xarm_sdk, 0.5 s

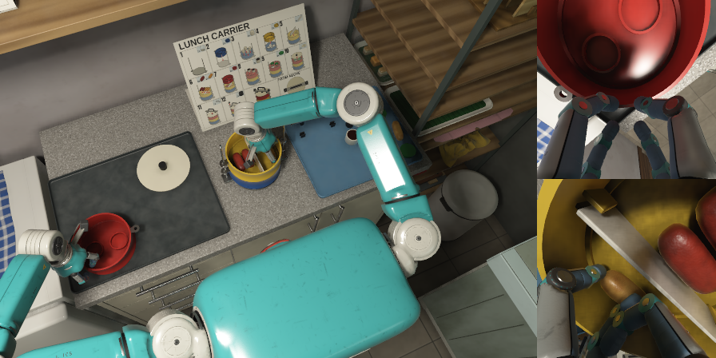R 482 -111 81, 2 -29 -96, 100 4 1, 66, tips 0 -37 123, -17 0 79, 0 43 123, 11 0 102. L 333 479 83, 1 -2 -100, 2 -100 2, 27, tips 0 20 123, 20 0 123, 0 -21 123, -21 0 123. Base. Camera -93 126 1156, 40 -17 -90, -38 -93 0
right.set_servo_cartesian([481.8, -110.9, 80.5, 179.6, 16.9, 92.1])
right.set_gripper_position(448)
right.move_thumb(0.0, -37.0, 123.1)
right.move_index(-17.1, 0.0, 78.5)
right.move_middle(0.0, 42.8, 123.2)
right.move_ring(10.8, 0.0, 101.9)
left.set_servo_cartesian([333.4, 479.1, 82.8, 178.7, -0.5, 1.4])
left.set_gripper_position(185)
left.move_thumb(0.0, 20.3, 122.7)
left.move_index(20.1, 0.0, 122.7)
left.move_middle(0.0, -20.5, 122.7)
left.move_ring(-20.6, 0.0, 122.8)
base.move(0.0, 0.0, 0.0)

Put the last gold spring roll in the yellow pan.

right.set_servo_cartesian([481.5, -111.1, 79.9, 179.6, 16.9, 92.2])
right.set_gripper_position(513)
right.move_thumb(0.0, -44.8, 122.9)
right.move_index(-17.5, 0.0, 79.5)
right.move_middle(0.0, 44.6, 123.3)
right.move_ring(14.1, 0.0, 98.6)
left.set_servo_cartesian([333.5, 479.0, 82.8, 178.7, -0.5, 1.4])
left.move_thumb(0.0, 20.1, 122.6)
left.move_index(20.6, 0.0, 122.7)
left.move_middle(0.0, -20.3, 122.6)
left.move_ring(-20.8, 0.0, 122.8)
